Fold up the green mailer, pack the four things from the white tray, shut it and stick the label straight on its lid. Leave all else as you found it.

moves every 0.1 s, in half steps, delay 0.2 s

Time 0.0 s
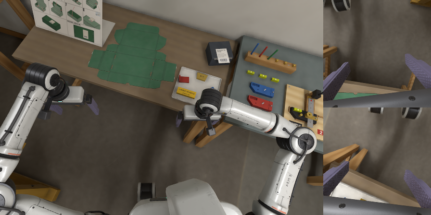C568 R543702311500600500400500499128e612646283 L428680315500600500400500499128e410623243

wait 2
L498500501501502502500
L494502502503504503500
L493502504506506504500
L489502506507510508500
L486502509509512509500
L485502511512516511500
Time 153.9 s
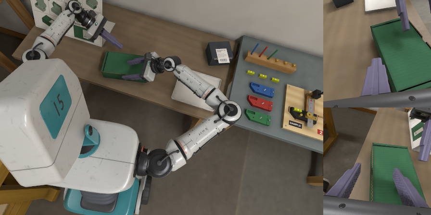C568 R467707382420556523525496597075e568667312 L456709419572566478471500404000e384667363

R550474498496514512500 L489480466502486512500
R552474497496516512460 L489480460502486512500
R556476498495520516460 L489478453503484514500
R561480501494524519460 L490480457504484511500e453452472
R558484502492526522500 L494490475e475472483
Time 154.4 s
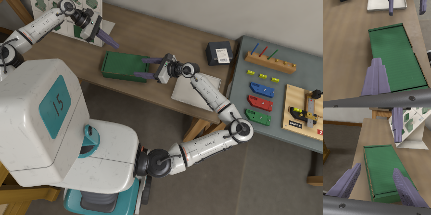C568 R483698380418546535542505591075e577668295 L453701410566574489484500401000e365654358

R556490504491526522500
R561492505492526522476
R565492506492528522500
R565492506492528522500
R565494506492528522500
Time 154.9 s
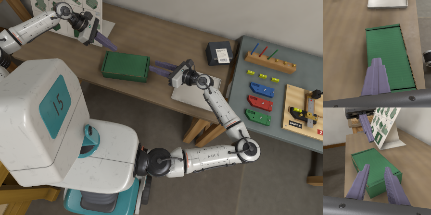C568 R500694381421533553560522577035e582671278 L452699406564576493489500401000e358648354

R565492506492528522500
R565492506493526523500
R565492506493526523500
R568492507492528522500
R565492506492528522500
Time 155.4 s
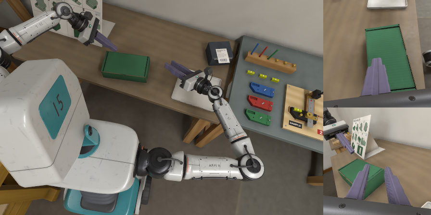C568 R518692383432521570571542556032e583672264 L452699405564576493489500401000e358648354

R563496506492528522500
R561496505492528522500
R561496505492528522500
R559498506492528522500
R559500506492526522500e495506479 Le500500500
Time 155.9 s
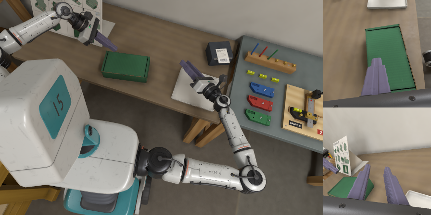C568 R536690384450514585572561533032e581670254 L452699405564576493489500401000e359648354

R565502506492528522500
R571504506492528522500
R570508506491528522500
R568508507492528522500
R565508506492528522500
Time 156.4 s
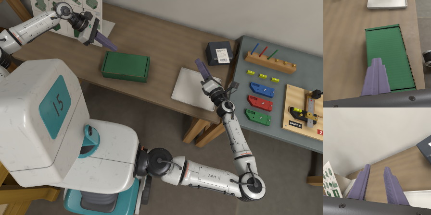C568 R555691386471513595563577509032e580671248 L452699405564576493489500401000e359648354

R565510504492528522500
R563512504492528522500
R563510506492528522500
R561512507492528522500
R559512506492528522500
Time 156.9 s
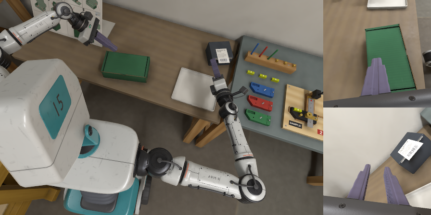C568 R573694387494516598545589488032e580671247 L452699405564576493489500401000e359648354

R554512505492528522500
R546518506491528522500
R535532509492528522500
R525544513492526522500
R513542513494524519500
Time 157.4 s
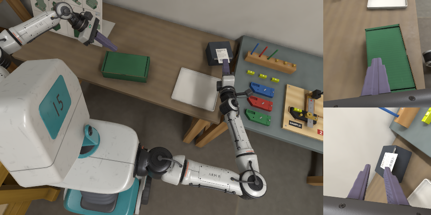C568 R587698389516525595519594472032e581670250 L452699405564576493489500401000e359648354

R503534508496518512500
R499518503497510505500
hold
R500500500
hold
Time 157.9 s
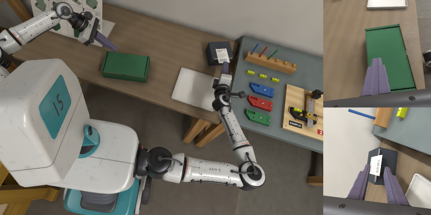C568 R590707391528532591503594466032e582671257 L452699405564576493489500401000e359648354

R502502506
R504506520500498500500
R508512535
R509516546
R511518545
R510514541
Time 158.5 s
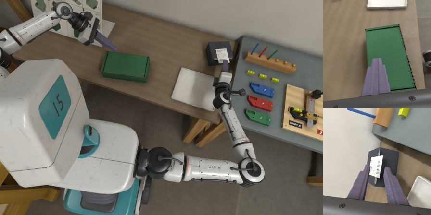C568 R591708395527532591503594466032e582672261 L452699405564576493489500401000e359648354

R508510531
hold
R501502502
R500500500500500500468
hold
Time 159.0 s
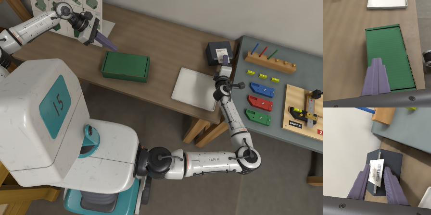C568 R593712405527532591503594466032e582674270 L452699406564576493489500401000e359648354

hold
hold
hold
hold
hold
hold
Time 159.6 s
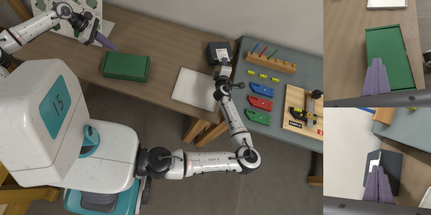C568 R593711405527532591503594466000e582674270 L452699405564576493489500401000e359648354

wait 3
R499492503
R500480506
R499466511
R498460513
R498458513
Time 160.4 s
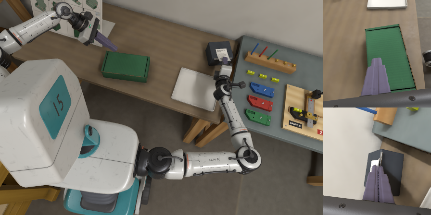C568 R593710405527532591503594466000e582674270 L452699405564576493489500401000e359648354

R498458513
R500462513
R499470511
R498484507
R501494502
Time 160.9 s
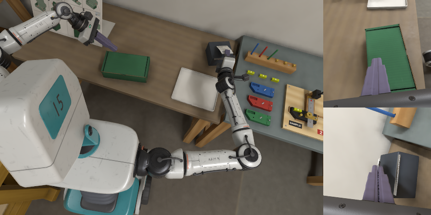C568 R593699409527532591503594466000e582672273 L452699405564576493489500401000e359648354

hold
hold
R500500500
hold
R489500497
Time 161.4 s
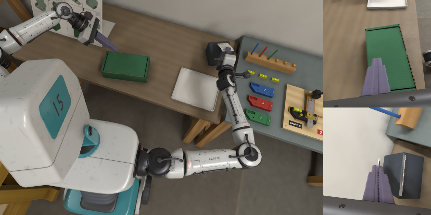C568 R593696410527532591503594466000e582672274 L452699405564576493489500401000e359648354

R461500492
R435498488500502500500
R415496484500504500500
R403498482500506500500
R403500480500506500500
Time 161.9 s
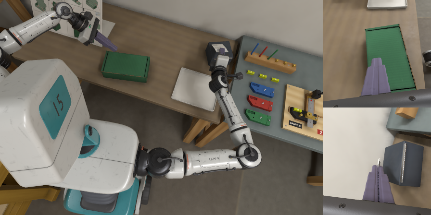C568 R582696408528532591503594466000e582672273 L452699405564576493489500401000e359648354

R403498482501504502500e497498535
R403498482501504502500
R403498482500504500500
R403500482497504499500
R403500482498504501500
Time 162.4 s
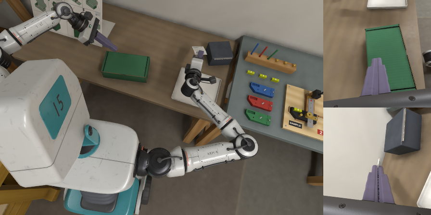C568 R555696402532532589501594467000e581673282 L452699405564576493489500401000e359648354

R403500482500506500500e471502584
R403500482e460502589
R403500482500504500500e449504593
R405502481500506500500e436504597
R405502481500506500500
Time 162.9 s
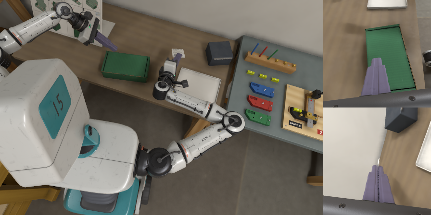C568 R528695397535532588500594466000e574674303 L452699405564576493489500401000e359648354

R407502480500504500500
R417504484498504501500e419502573
R423504486e420452565 Le500500500
R419502485500502500500e405384557
R413502485500506500500e382366550
